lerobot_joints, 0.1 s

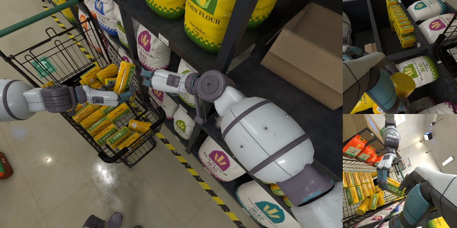R joints 105 50 -96 105 135 -31 -87, 694 -22 1135, 42 42 -81, -29 90 33, 80, tips 21 8 153, 30 108 155, 6 108 154. L joints 60 63 -65 126 15 -27 -23, 673 158 1036, 92 4 -39, -3 100 2, 51, tips 22 -21 153, 30 -91 155, 6 -93 154. Torso joints 528. Base. Camera 348 -226 1675, 42 19 -89, 44 -90 2
{"right_j1.pos": 105.5, "right_j2.pos": 50.1, "right_j3.pos": -96.3, "right_j4.pos": 104.7, "right_j5.pos": 134.8, "right_j6.pos": -31.4, "right_j7.pos": -87.5, "right_grip.pos": 67, "right_thumb_x.pos": 21.2, "right_thumb_y.pos": 7.6, "right_thumb_z.pos": 153.5, "right_index_x.pos": 30.1, "right_index_y.pos": 108.0, "right_index_z.pos": 154.6, "right_middle_x.pos": 5.9, "right_middle_y.pos": 108.5, "right_middle_z.pos": 154.4, "left_j1.pos": 60.2, "left_j2.pos": 63.4, "left_j3.pos": -64.9, "left_j4.pos": 126.1, "left_j5.pos": 15.3, "left_j6.pos": -27.1, "left_j7.pos": -22.8, "left_grip.pos": 42, "left_thumb_x.pos": 22.4, "left_thumb_y.pos": -21.4, "left_thumb_z.pos": 153.0, "left_index_x.pos": 29.8, "left_index_y.pos": -91.4, "left_index_z.pos": 154.5, "left_middle_x.pos": 6.2, "left_middle_y.pos": -93.3, "left_middle_z.pos": 154.2, "t1.pos": 528.3, "forward.pos": 0.0, "left.pos": 0.0, "turn_left.pos": 0.0}

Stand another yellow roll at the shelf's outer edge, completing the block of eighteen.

{"right_j1.pos": 102.2, "right_j2.pos": 43.4, "right_j3.pos": -92.4, "right_j4.pos": 100.4, "right_j5.pos": 138.8, "right_j6.pos": -35.5, "right_j7.pos": -92.9, "right_grip.pos": 67, "right_thumb_x.pos": 21.4, "right_thumb_y.pos": 7.3, "right_thumb_z.pos": 153.5, "right_index_x.pos": 30.1, "right_index_y.pos": 107.8, "right_index_z.pos": 154.6, "right_middle_x.pos": 5.7, "right_middle_y.pos": 108.9, "right_middle_z.pos": 154.4, "left_j1.pos": 60.1, "left_j2.pos": 63.5, "left_j3.pos": -64.9, "left_j4.pos": 126.1, "left_j5.pos": 15.3, "left_j6.pos": -26.9, "left_j7.pos": -22.7, "left_grip.pos": 30, "left_thumb_x.pos": 23.3, "left_thumb_y.pos": -44.1, "left_thumb_z.pos": 148.9, "left_index_x.pos": 29.5, "left_index_y.pos": -75.9, "left_index_z.pos": 151.6, "left_middle_x.pos": 6.3, "left_middle_y.pos": -86.0, "left_middle_z.pos": 152.4, "t1.pos": 528.6, "forward.pos": -0.1, "left.pos": 0.0, "turn_left.pos": 0.0}
